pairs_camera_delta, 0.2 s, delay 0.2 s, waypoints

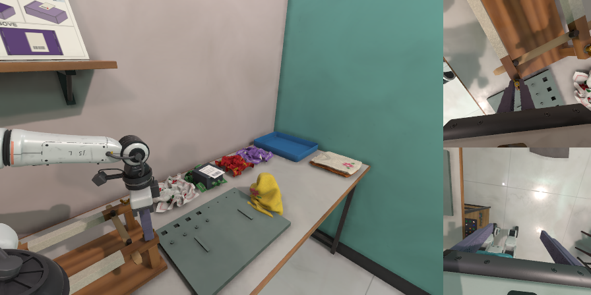R 356 170 106, 0 91 41, 66 31 -69, 128. L -209 243 586, 0 91 41, -39 -37 84, 13. Base. Head 49 24. Camera 614, 0 -91 -41

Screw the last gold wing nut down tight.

R: position x=+1 y=+0 z=-1 | L: position x=+0 y=+0 z=+0 rotation rx=+0.0 ry=+8.2 rz=+3.7 grip=-13 | base forward=-1 left=+0 turn_left=+0.0
